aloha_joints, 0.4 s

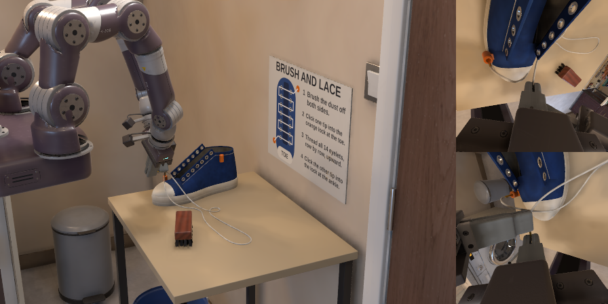R joints -11 9 67 88 73 32 -59, 350 -20 109, -1 51 -86, 0 -86 -51, 2. L joints -13 34 35 93 65 35 -48, 390 -11 106, -11 -51 -85, 2 -86 52, 2. Torso joints 789. Base. Camera -353 -1557 782, 50 80 -35, 85 -53 -1
[-0.235, 0.602, 0.615, 1.625, 1.141, 0.617, -0.835, 0.02, -0.188, 0.160, 1.174, 1.529, 1.281, 0.550, -1.023, 0.02, 0.789, 0.000, 0.000, 0.000]

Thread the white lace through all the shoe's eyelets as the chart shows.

[-0.236, 0.602, 0.616, 1.625, 1.142, 0.617, -0.835, 0.00, -0.181, 0.158, 1.168, 1.536, 1.271, 0.553, -1.018, 0.18, 0.789, 0.000, 0.000, 0.000]
